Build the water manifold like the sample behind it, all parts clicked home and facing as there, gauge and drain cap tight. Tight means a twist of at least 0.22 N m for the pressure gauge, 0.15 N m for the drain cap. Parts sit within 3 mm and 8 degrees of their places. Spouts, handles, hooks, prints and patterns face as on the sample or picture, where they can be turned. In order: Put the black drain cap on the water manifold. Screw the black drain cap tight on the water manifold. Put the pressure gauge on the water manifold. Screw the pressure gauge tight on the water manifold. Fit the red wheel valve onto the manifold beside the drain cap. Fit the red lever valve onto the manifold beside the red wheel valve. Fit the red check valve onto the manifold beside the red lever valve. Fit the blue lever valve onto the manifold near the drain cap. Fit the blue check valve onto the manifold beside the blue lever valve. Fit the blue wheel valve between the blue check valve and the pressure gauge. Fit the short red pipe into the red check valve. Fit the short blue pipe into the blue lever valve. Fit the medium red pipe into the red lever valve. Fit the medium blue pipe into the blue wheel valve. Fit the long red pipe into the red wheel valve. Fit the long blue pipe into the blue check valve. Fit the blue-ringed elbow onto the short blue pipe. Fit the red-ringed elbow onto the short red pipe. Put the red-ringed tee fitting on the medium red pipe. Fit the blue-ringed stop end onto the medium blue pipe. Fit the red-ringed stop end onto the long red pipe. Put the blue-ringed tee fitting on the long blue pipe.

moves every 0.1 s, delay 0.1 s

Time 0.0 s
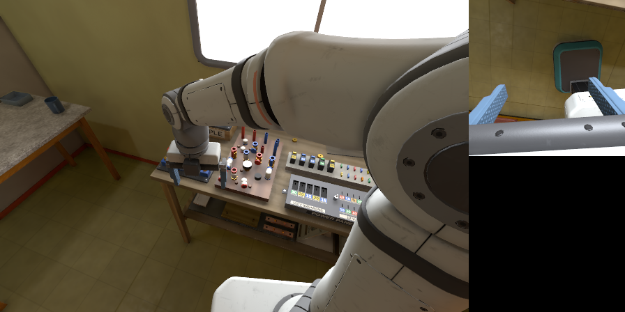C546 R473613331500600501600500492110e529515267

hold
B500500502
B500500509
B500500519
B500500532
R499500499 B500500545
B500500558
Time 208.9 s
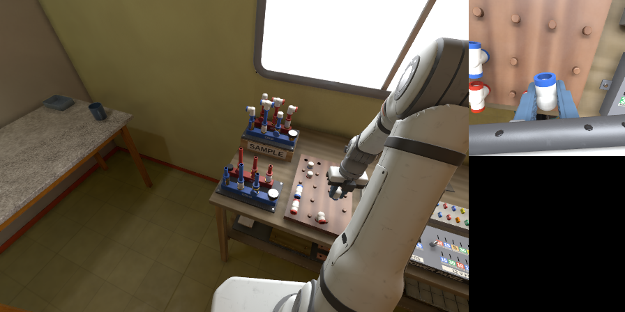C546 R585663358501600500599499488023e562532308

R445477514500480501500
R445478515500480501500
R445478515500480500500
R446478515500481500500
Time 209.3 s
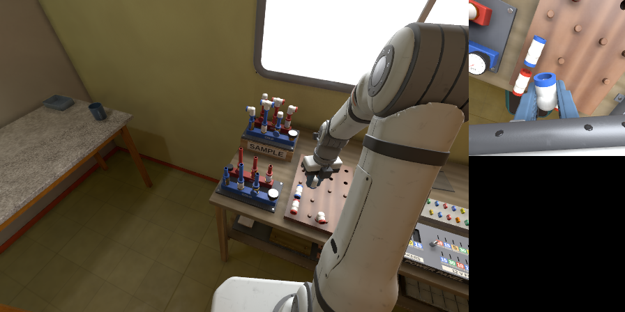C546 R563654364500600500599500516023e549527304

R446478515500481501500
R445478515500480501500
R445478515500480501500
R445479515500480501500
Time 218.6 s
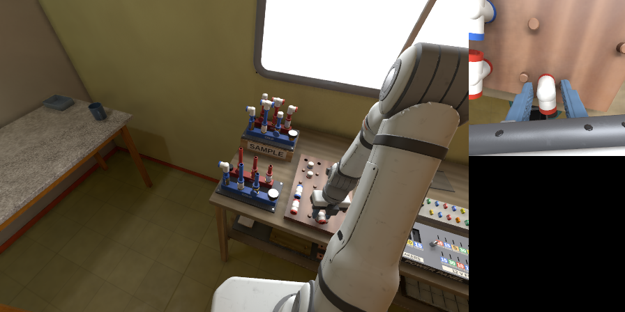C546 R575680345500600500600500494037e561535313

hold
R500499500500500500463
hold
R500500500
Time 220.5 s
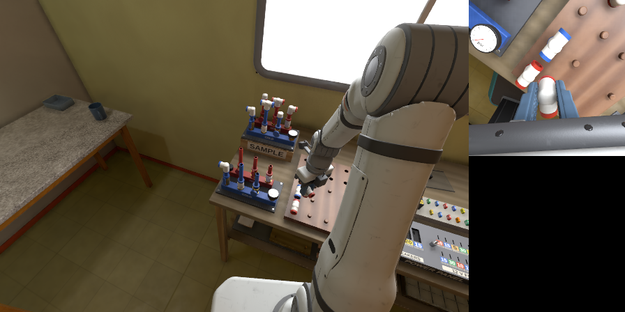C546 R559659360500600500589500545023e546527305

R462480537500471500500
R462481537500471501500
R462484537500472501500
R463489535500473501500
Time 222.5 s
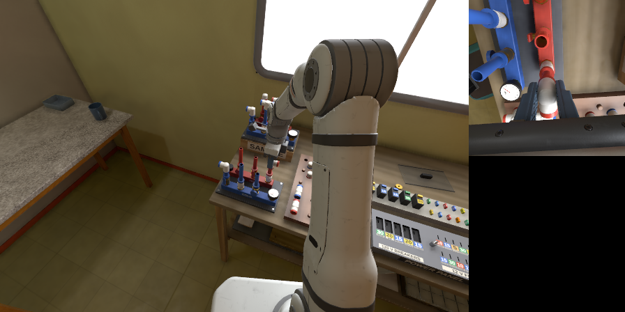C546 R531655387500600500537500593023e534534317

R500507500
R500507500
R500508500
R500511500
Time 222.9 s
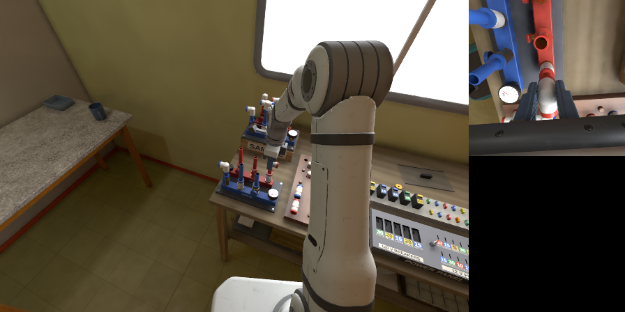C546 R531657387500600500537500593023e534535319

R500514500
R500516500
R500517500
R500518500
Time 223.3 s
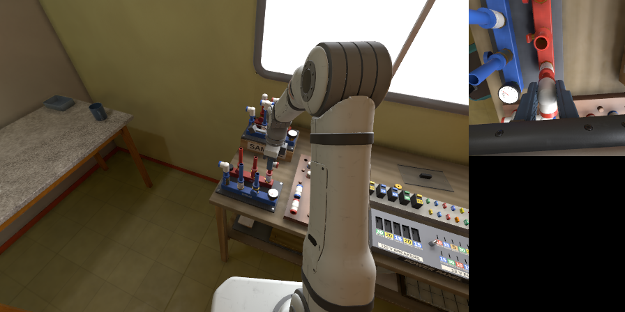C546 R531657388500600501537499593023e534535320

hold
R500518500
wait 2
R500511500
R500504500
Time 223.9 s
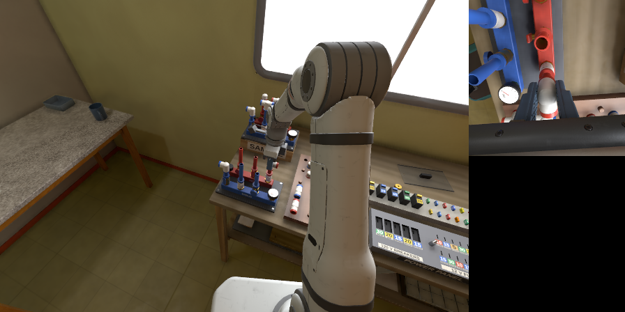C546 R531657388500600501537499593023e534535320

R500500500
R500498500
hold
R500497500
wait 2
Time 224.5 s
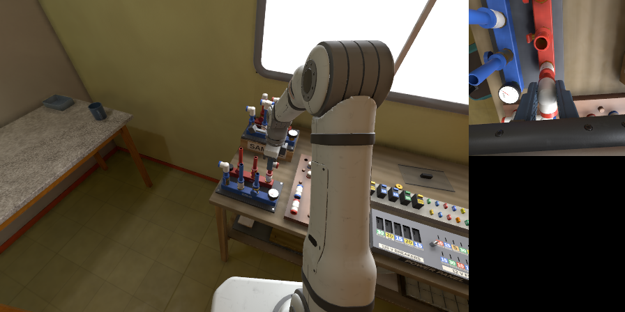C546 R531657386500600500537500593023e534535318

R500499499
hold
hold
hold
R500500500500500500500
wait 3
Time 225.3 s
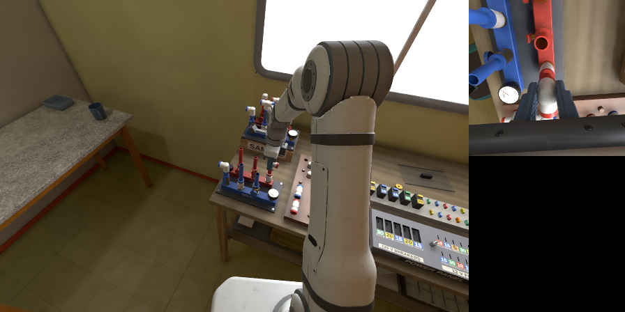C546 R531657387500600500537500593023e534535318

R500500500500500500510
hold
hold
R500500499
R500497499500500500504
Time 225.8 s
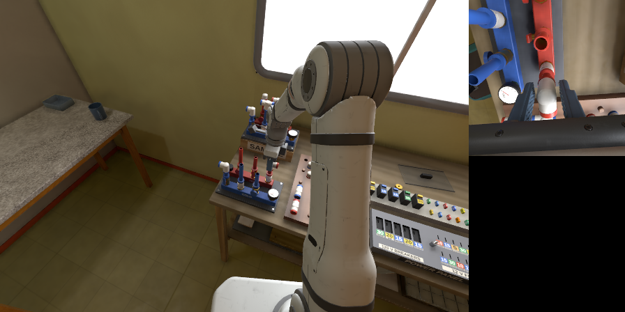C546 R531657387500600500537500593033e534535318

R500486500500501500500
R502474498500506500500
R509466487500523500500
R517470474500539500500
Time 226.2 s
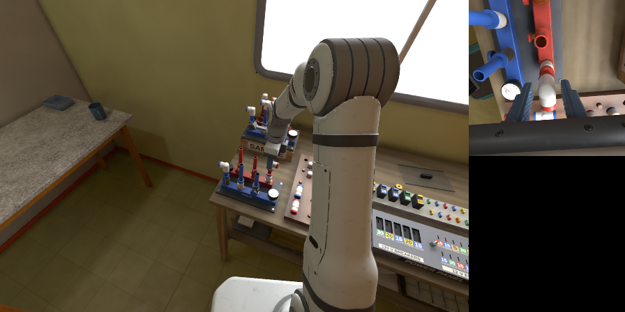C546 R531652386500600500540500592037e534533315

R525488463500549500500
R529509457500551500500
R530524455499552500500
R529529456499551500500
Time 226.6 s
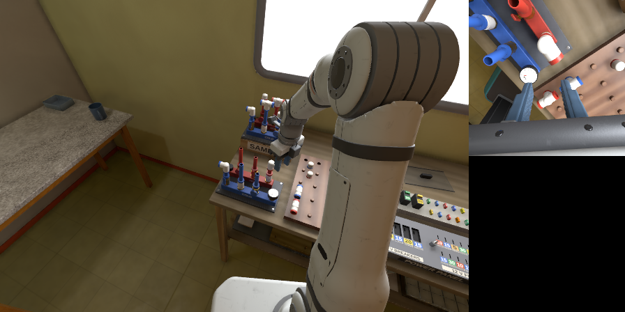C546 R540647374500600501585500552037e538526304

R527534459499551500500
R523537465500548499500
R516535476500538499500
R508527487500525499500
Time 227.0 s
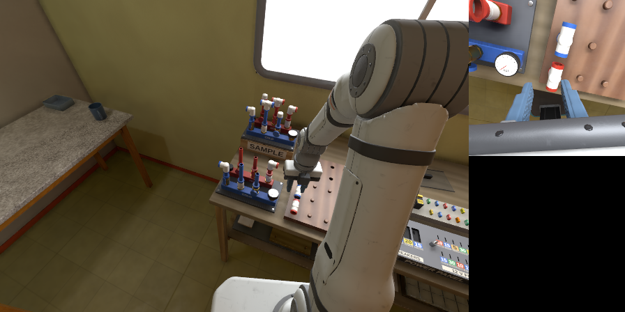C546 R551660357500600500599500485037e543526303

R503515495500513500500
hold
R500500500
hold
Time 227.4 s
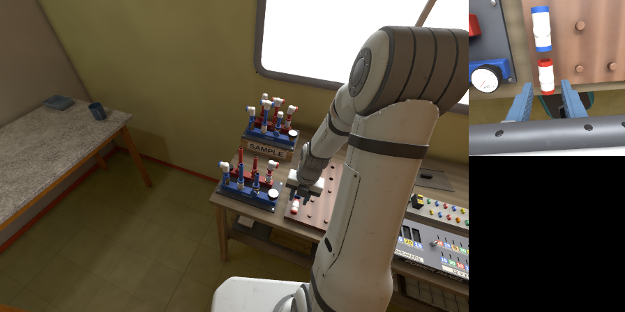C546 R553667354500600500592500462037e545528307

hold
R500505500
R499513500
R499523500
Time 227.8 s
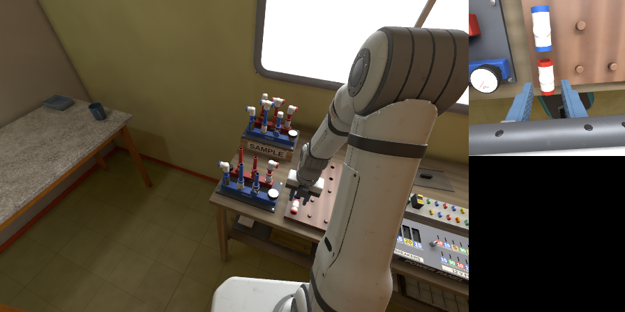C546 R553669354500600500593500462037e545528308

R500532500499500500500
R500533500
R500527500
R500515500
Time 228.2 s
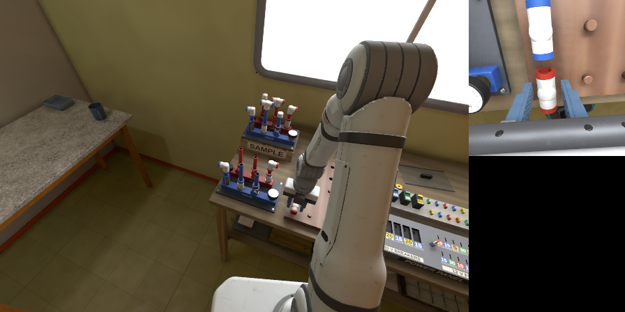C546 R553681354500600499593500462037e547535317

R500506500
hold
R500500500500500500463
hold
hold
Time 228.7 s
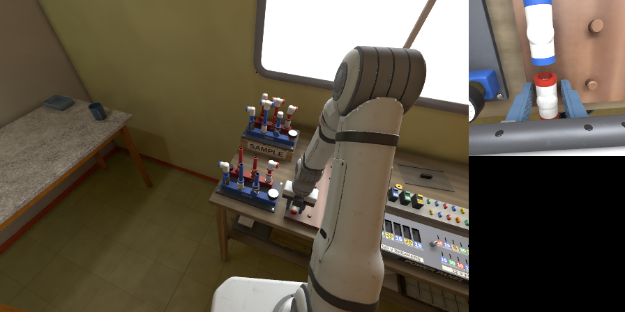C546 R553683354500600500593500462037e547538321

hold
hold
hold
hold
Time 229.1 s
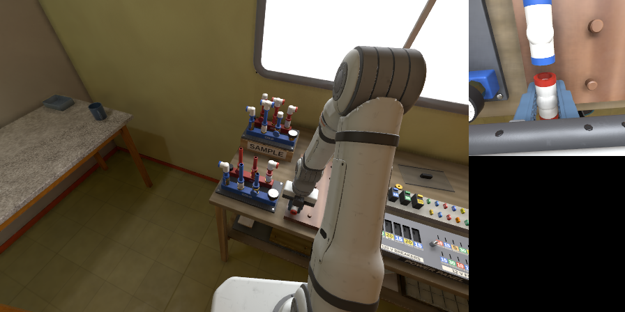C546 R553683354500600500593500462023e547538321

hold
R500491500
R499480500500498500500
R497465503500487500500
R493457507500475500500
R486453516500467500500
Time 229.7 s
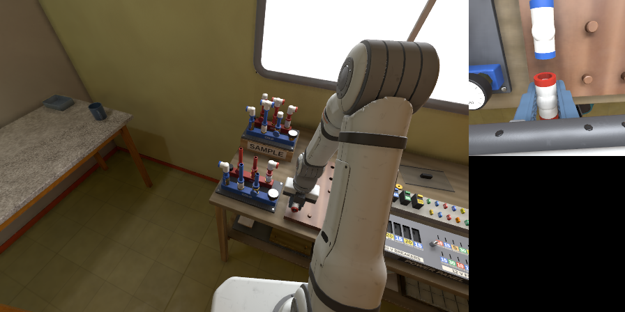C546 R553676354500600500595500468023e546533315

R480455522500465500500
R473460529500464501500
R470466533500464501500
R467471536500464501500
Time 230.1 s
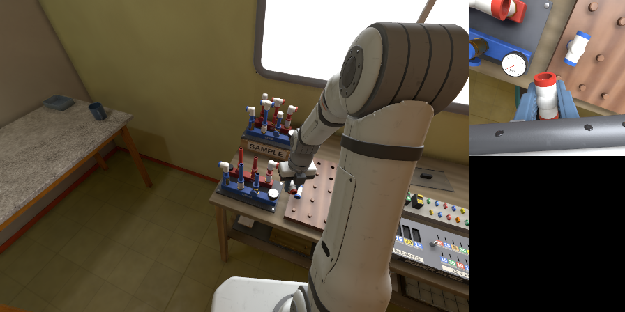C546 R545658362500600500599500515023e540526305

R466474538500464500500
R464477538500464500500
R464480539500464500500
R464485540500464501500
